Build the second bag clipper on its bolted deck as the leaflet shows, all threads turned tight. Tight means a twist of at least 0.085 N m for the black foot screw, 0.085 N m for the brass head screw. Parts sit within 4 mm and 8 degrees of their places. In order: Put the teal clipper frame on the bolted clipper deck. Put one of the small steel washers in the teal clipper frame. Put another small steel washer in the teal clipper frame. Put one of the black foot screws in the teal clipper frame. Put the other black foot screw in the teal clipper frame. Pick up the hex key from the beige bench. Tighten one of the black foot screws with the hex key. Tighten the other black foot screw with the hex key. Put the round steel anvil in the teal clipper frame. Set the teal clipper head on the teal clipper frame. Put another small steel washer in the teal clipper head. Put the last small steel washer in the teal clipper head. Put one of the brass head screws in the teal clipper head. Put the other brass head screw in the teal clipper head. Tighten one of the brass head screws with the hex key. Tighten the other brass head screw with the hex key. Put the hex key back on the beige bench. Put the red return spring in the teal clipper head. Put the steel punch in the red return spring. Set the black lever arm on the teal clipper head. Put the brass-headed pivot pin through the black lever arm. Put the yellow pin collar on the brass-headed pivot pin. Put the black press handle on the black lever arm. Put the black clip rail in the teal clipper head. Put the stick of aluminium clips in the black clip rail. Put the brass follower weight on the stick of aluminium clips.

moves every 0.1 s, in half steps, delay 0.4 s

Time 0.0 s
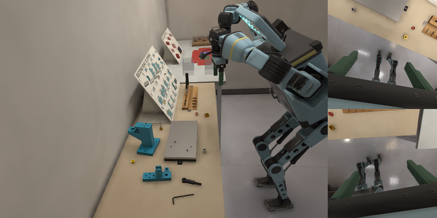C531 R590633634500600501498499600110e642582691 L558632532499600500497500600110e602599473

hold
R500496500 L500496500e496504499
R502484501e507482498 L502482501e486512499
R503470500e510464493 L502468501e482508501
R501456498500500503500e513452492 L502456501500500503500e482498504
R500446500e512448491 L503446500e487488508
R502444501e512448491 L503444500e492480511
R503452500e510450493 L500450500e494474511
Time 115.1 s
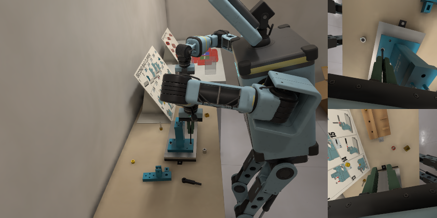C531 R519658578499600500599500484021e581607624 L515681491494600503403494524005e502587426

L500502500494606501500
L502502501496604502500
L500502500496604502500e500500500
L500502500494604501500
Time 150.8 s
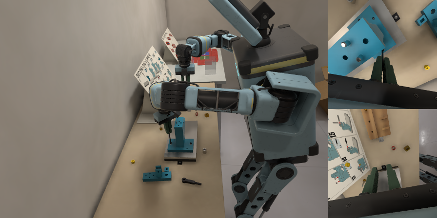C531 R519658578500600500599500484021e581607624 L488680495503600502410503457005e501594426

L501504498507606498500
L501504498506606499500
L502504501504606498500
L500504500504606498500e499510502
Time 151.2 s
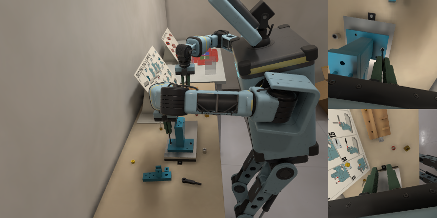C531 R519658578499600500599500484021e581607624 L488680495504600501405503532005e500597425

L500504500504606498500
L501504498506606499500
L501504498506606499500
L500504500504606498500
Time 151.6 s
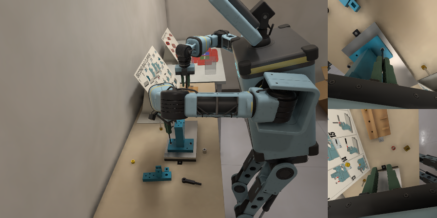C531 R519658578500600500599500484021e581607624 L488680495504600501447501585005e500600424

L500504500504604498500e500506503
L500504500504588498500
L500502500503570500500
L500496500503540500500
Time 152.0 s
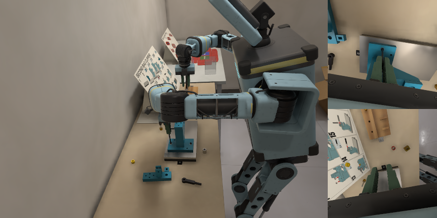C531 R519658578500600500599500484021e581607624 L488681495504600500531498595005e500602423

L500490500500508500500
L500490500498460499500
L500494500497418500500
L500500500496400502500
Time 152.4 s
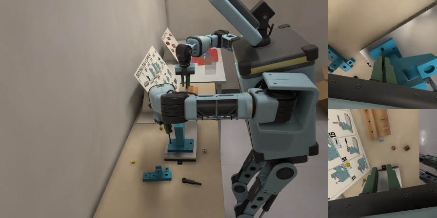C531 R519658578499600500599500484021e581607624 L488681495504600499582497557005e500603424

L500500500494396501500e500486503
L500500500494396501500
L500500500494396501500
L500500500497396500500
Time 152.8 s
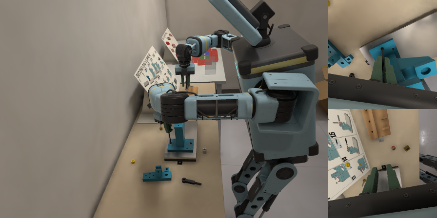C531 R519658578499600500599501484021e581607624 L488679495505600500573497569005e500602423

L500500500496396499500
L500500500494396501500e502486504
L500500500494398501500
L500500500496396502500
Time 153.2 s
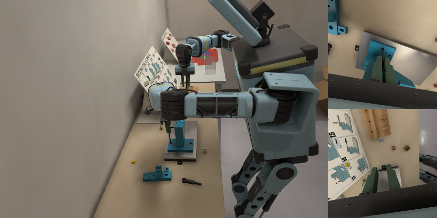C531 R519658578500600500599500484021e581607624 L488679495505600500494500600005e500599424

L500502500494396501500e502484504
L500500500494396501500
L500498500494396501500
L500500500496396502500
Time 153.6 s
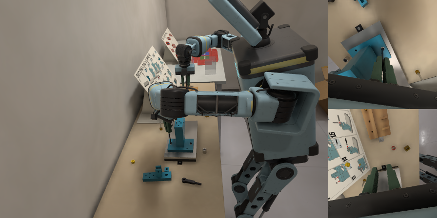C531 R519658578499600500599501484021e581607624 L488679495504600501426502567005e500597424

L500500500496396502500e506482509
L500500500496396499500
L499498502496396499500
L501504498494396501500
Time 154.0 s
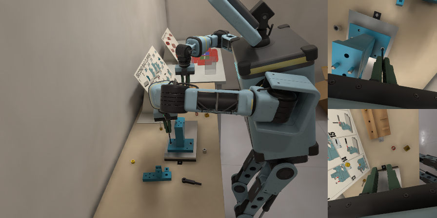C531 R519658578500600500599500484021e581607624 L488679495504600502400504496005e500594425

L500500500493396502500e505476516
L500498500494396501500
L500500500494398501500
L500498500496398502500
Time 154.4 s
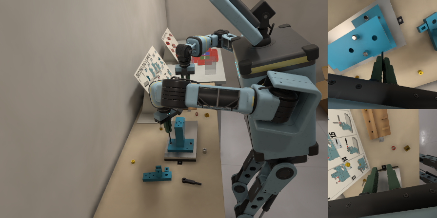C531 R519658578500600500599500484021e581607624 L488679495503600502431504427005e501591427

L500500500494396501500
L500500500496396499500e510476520
L500500500496398499500
L500498500496410502500e502496504
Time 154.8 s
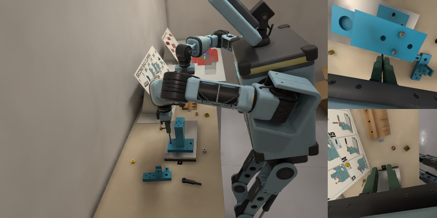C531 R519658578499600500599500484021e581607624 L488679495502600501501501400005e502586430

L500500500496426502500
L500506500497456500500
L500508500
L502508501
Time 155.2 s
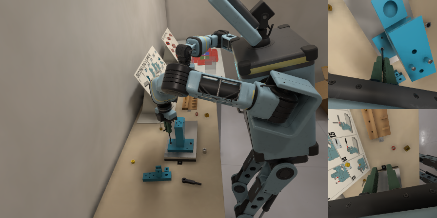C531 R519658578500600500599500484021e581607624 L488679495503600500564498423005e504582434

L500508500
hold
hold
hold
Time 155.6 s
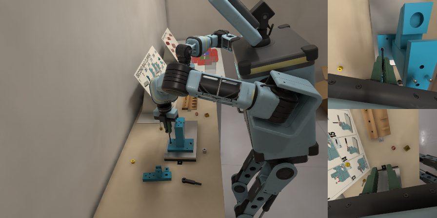C531 R519658578500600500599500484021e581607624 L488680495503600499591497458005e504582434

L502504501503544500500
L502504501506586499500
L501504498506604499500
L501504498506606499500
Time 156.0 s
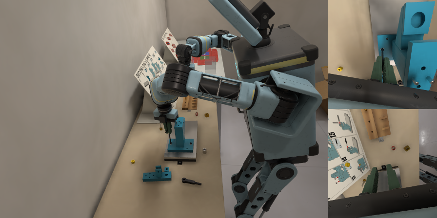C531 R519658578500600500599500484021e581607624 L488681495503600499591497458005e504583435

L500504500504606498500
L500504500504606498500
L500504500505606496500
L500504500507606498500
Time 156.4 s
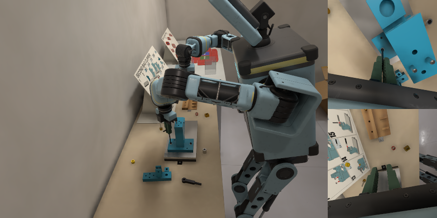C531 R519658578500600500599500484021e581607624 L488681495502600500551499414005e503586432

L501504498506606499500e496516489
L501504498506606499500
L500504500504606498500
L500504500504606498500
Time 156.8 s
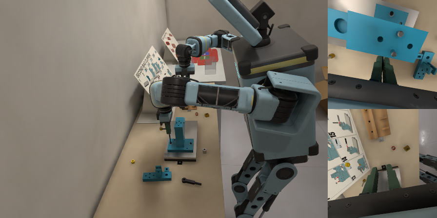C531 R519658578500600500599500484021e581607624 L488681495502600501486501401005e501590429

L500504500507606498500
L501504498507606498500e499514492
L500504500506606499500
L502504501506606499500
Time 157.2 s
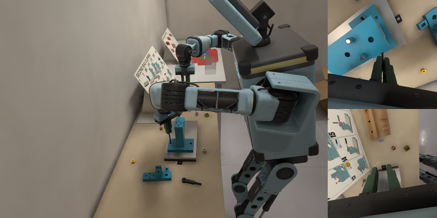C531 R519658578499600500599500484021e581607624 L488681495503600501420503440005e501594426

L500504500504606498500
L501504498504606498500
L501504498504606498500e498510496
L501504498506606499500
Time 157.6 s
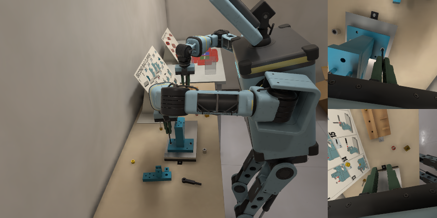C531 R519658578499600500599501484021e581607624 L488681495503600502403503523005e500597425

L501504498504606498500
L500504500504604498500
L500504500504604498500e500508500
L501504498507606498500
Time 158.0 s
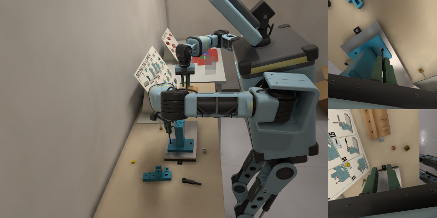C531 R519658578500600500599500484021e581607624 L488681495504600501447501585005e500600424

L501504498506606499500
L500504500504602498500
L500504500504588498500
L500502500503568500500e500500500
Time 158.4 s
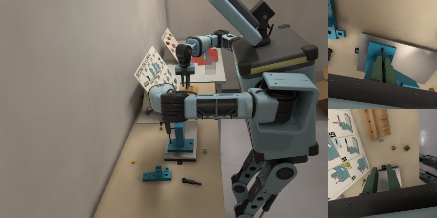C531 R519658578499600500599500484021e581607624 L488681495504600500522499598005e500602424

L500496500503538500500
L500490500500508500500
L500488500497460500500
L500494500497418500500
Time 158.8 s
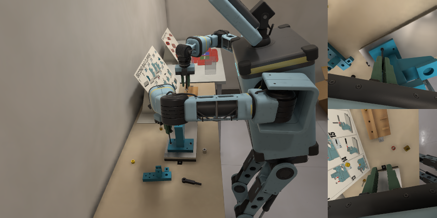C531 R519658578500600500599500484021e581607624 L488681495504600500579497561005e500604423

L500500500496400499500
L500502500494398501500e500490503
L500500500494398501500
L500500500494396501500
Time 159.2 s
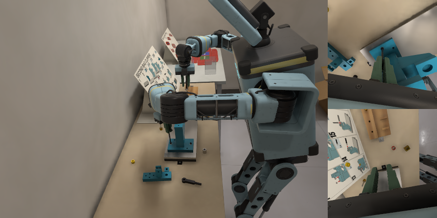C531 R519658578499600500599501484021e581607624 L488679495504600499573497569005e500602423

L498500499494394501500
L500500500496396502500e502486501
L500500500496396502500
L500500500494396501500
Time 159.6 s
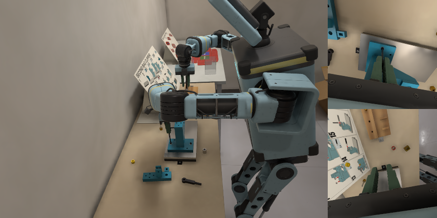C531 R519658578500600500599500484021e581607624 L488679495505600500515499599005e500601424

L500500500496396499500
L499500502496398502500
L500500500496396502500e504482505
L500500500494396501500
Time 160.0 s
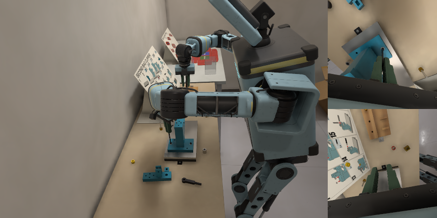C531 R519658578499600500599501484021e581607624 L488679495504600501433502574005e500598424

L500500500494396501500
L500502500494396501500
L500498500496396502500
L500500500496396502500e503478510
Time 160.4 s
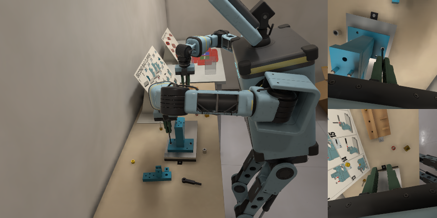C531 R519658578499600500599501484021e581607624 L488679495504600502400503506005e500596424

L500500500496396499500
L500500500496396499500
L500498500494396501500
L501500498494396501500
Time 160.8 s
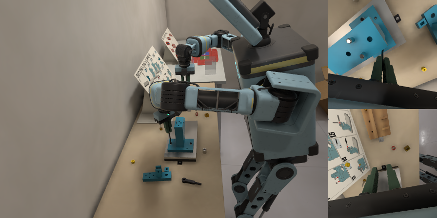C531 R519658578500600500599500484021e581607624 L488679495503600502424503435005e501593426

L500500500494396501500e508478516
L500500500494398501500
L500500500494398501500
L498500499494398501500
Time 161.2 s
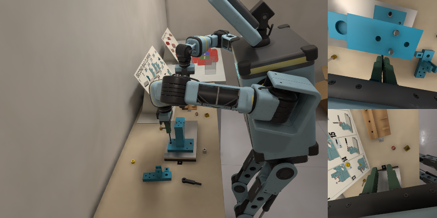C531 R519658578499600500599500484021e581607624 L488679495503600501492501400005e502589428

L500500500494408501500
L500500500497426500500
L500504500499456502500
L501508498
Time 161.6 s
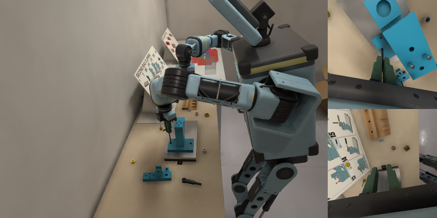C531 R519658578500600500599500484021e581607624 L488679495503600500563498423005e503585432

L502508501
L502508501
hold
R500500500 L500504500501500498500
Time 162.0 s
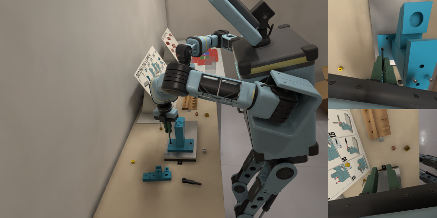C531 R519658578500600500599500484021e581607624 L488680495503600500590497457005e504582434

hold
hold
L502504501503544500500
L502504501504588498500
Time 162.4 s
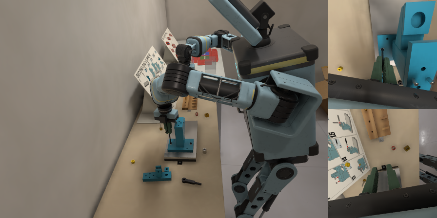C531 R519658578499600500599500484021e581607624 L488681495502600499591498458005e504583435

L502504501504604498500
L500504500506606499500e492518484
L501504498507606498500
L500504500507606498500
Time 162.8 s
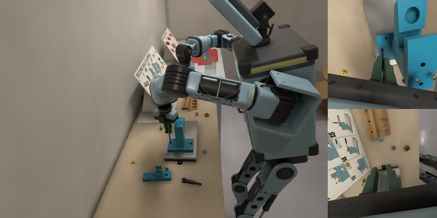C531 R519658578500600500599500484021e581607624 L488681495502600500580498440005e504584434

L500504500506606499500
L502504501506606499500
L500504500506606499500e496516489
L500504500504606498500
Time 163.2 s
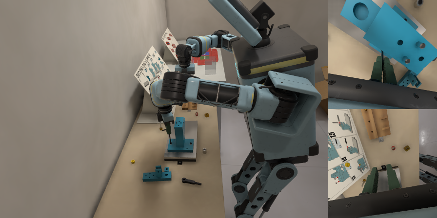C531 R519658578500600500599500484021e581607624 L488681495502600501515500401005e502588431

L500504500504608498500
L501504498507606498500
L501504498507606498500
L501504498506606499500e498514493
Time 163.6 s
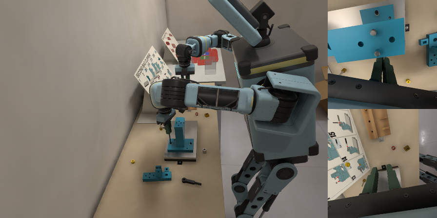C531 R519658578499600500599500484021e581607624 L488681495502600501441502419005e501591428

L502504501504606498500
L500504500504606498500
L500504500507606498500
L501504498507606498500e499512494
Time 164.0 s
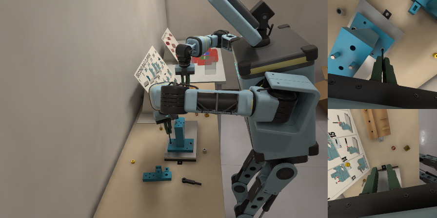C531 R519658578500600500599500484021e581607624 L488681495503600502401503484005e500595425

L501504498506608499500
L501504498504606498500
L500504500504606498500
L500504500504606498500
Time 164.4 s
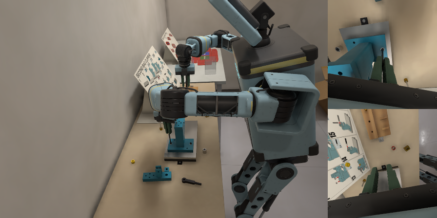C531 R519658578500600500599500484021e581607624 L488681495504600502418502558005e500598424

L501504498506606499500e498508499
L501504498506606499500
L500504500506606499500
L500504500504602498500
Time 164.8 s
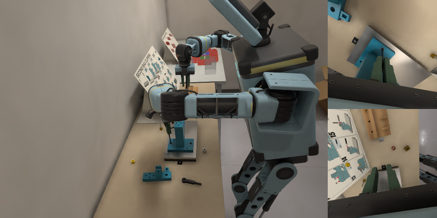C531 R519658578500600500599500484021e581607624 L488681495505600500483500599005e500601424

L500504500504588498500
L500502500503568500500
L500496500503540500500e501494498
L500490500501508498500
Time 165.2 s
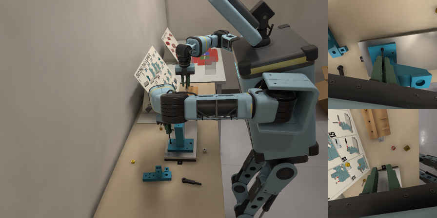C531 R519658578500600500599500484021e581607624 L488681495504600500558498582005e500602424

L500490500498460499500
L500496500496420502500
L498500499496402502500
L500500500494398501500
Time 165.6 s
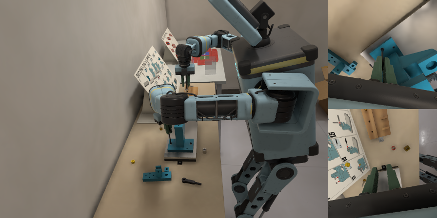C531 R519658578499600500599500484021e581607624 L488681495504600500585497552005e500603423

L500500500496398499500e500488503
L500500500494398501500
L500500500494398501500
L500500500496398502500
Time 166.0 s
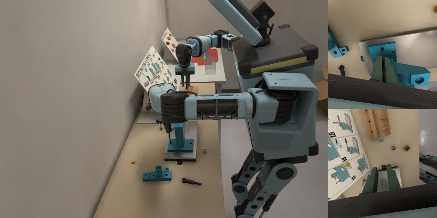C531 R519658578500600500599500484021e581607624 L488680495504600500542498591005e500602423

L500500500496400502500
L500500500496402499500
L500500500496410499500e502486504
L500500500497426500500
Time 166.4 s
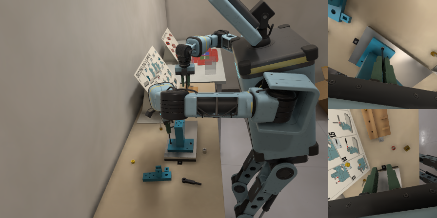C531 R519658578500600500599500484021e581607624 L488680495505600501468501595005e500600424

L500502500499458502500
L502508501500486500500
L500510500
L500510500
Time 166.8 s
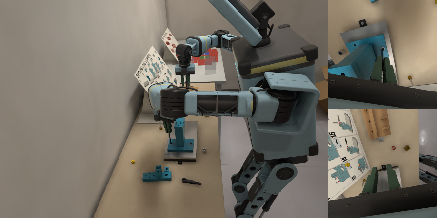C531 R519658578499600500599500484021e581607624 L488680495504600501415503552005e500598424

hold
hold
L501504498500536500500
L501504498503572500500
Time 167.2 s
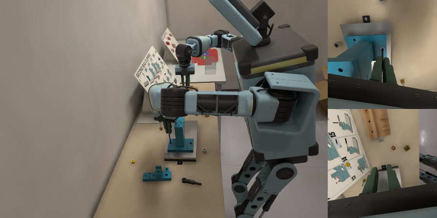C531 R519658578500600500599500484021e581607624 L488681495504600502409503542005e500597424

L501504498504586498500
L500504500504588498500
L500504500504590498500e499508502
L501504498504590498500
